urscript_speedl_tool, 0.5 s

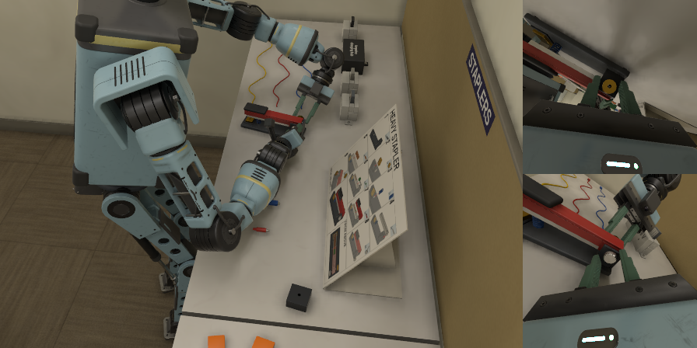R 101 1039 1197, 35 26 90, 74 -67 -9, 34. L 129 1040 1265, -47 63 -62, 88 32 -34, 34. Base. Camera 1087, 0 72 70, 100 0 0

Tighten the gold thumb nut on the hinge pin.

speedl(in_tool([0.000, 0.000, 0.000, 0.00, 0.00, 1.17]), a=5) # right
rq_move(255) # right
speedl(in_tool([0.000, -0.001, 0.001, -0.51, 0.00, 0.57]), a=5) # left
rq_move(255) # left
set_base([0.000, 0.000, 0.000])
